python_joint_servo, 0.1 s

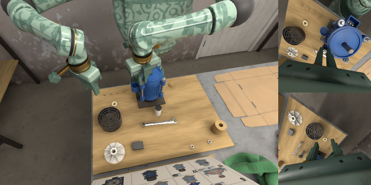R joints 91 57 -90 109 -126 106 56, 444 -279 1034, 0 1 -100, -61 -79 0, 40. L joints 95 -2 -98 85 -119 98 79, 404 -82 1017, -1 0 -100, -38 92 0, 12. Torso joints 389. Base. Camera 800 -113 1483, -59 2 -81, 7 100 -2
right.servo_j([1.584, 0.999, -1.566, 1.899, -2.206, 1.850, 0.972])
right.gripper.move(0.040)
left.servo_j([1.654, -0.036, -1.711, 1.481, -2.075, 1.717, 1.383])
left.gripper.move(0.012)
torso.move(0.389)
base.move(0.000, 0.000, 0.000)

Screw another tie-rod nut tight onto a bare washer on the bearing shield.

right.servo_j([1.584, 0.999, -1.566, 1.899, -2.205, 1.850, 0.971])
left.servo_j([1.696, -0.041, -1.759, 1.487, -2.010, 1.650, 0.910])
left.gripper.move(0.000)
